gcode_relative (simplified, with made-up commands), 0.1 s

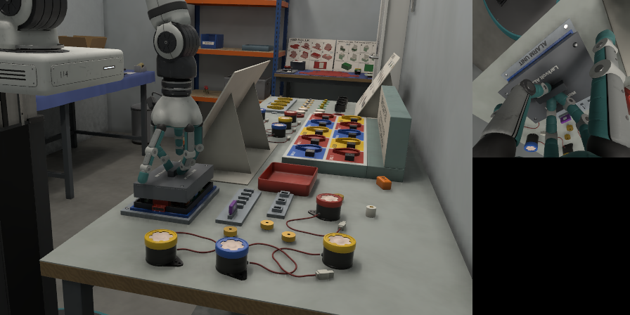R 413 -39 881, 0 0 -100, 100 1 0, 12, tips 0 -14 146, 100 -33 140, 8 12 146, -8 12 146, -95 -31 143. Base. Camera 761 -900 1168, -24 93 -28, 97 26 4

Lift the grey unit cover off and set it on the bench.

G91 G1 X0.4 Y0.3 Z11.6 A0.0 B0.0 C0.0 S0.0
